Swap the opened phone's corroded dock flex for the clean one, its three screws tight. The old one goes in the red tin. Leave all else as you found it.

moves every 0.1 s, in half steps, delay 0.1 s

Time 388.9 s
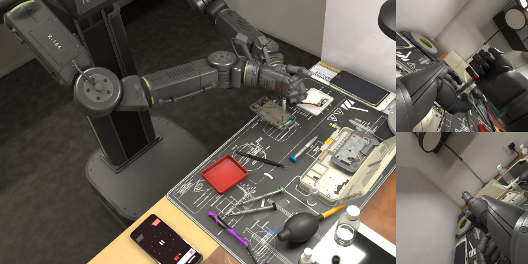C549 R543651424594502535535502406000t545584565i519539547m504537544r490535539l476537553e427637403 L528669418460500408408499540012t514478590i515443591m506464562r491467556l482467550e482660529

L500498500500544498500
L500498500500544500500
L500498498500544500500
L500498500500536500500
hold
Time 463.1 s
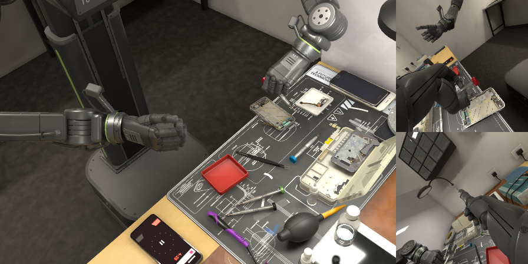C549 R475634380587500549549500413000t554581567i519549574m504550578r490547574l475543564e355615377 L523669427476597502574517565000t515473590i516457591m506463553r491465547l482465543e533606506

L501486492502458520500
L501486492500460520500
L501486492501460522500
L503488492501460522500
L503490492501460522500
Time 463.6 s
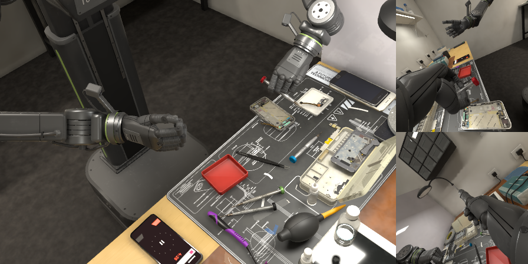C549 R475634380587500549549500413000t554581567i519549574m504550578r490547574l475543564e355615377 L523666424462592494548525584000t515473590i516457591m506463553r491465547l482465543e534607512

L503490494501462524500
L501490494499462524500
L501492494499462526500e493524529
L501492492499462526500e489532529
L501494492499464526500e489532525
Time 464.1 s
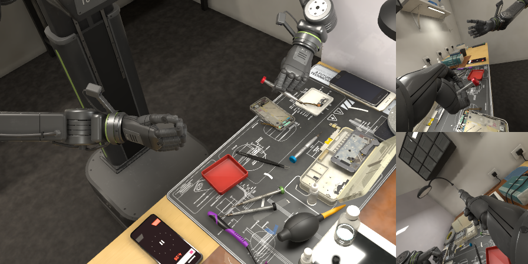C549 R475634380587500549549500413000t554581567i519549574m504550578r490547574l475543564e355615377 L523664422449584480513530594000t515473590i516457591m506463553r491465547l482465543e533611520

L501492494499464526500e487530528
L501494494497464527500e487530528
L499494494497464527500
L499496494497464529500e485532524
L499496494495464529500
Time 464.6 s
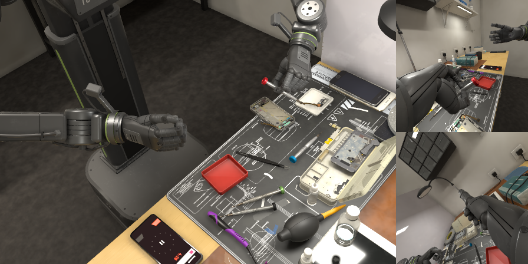C549 R475634380587500549549500413000t554581567i519549574m504550578r490547574l475543564e355615377 L523662419441572465482531593000t515473590i516457591m506463553r491465547l482465543e530617526

L499496494495466529500e478538523
L501498494495466529500
L499498494493466531500e478538519
L499498494493466531500e476540517
L497498492491466531500
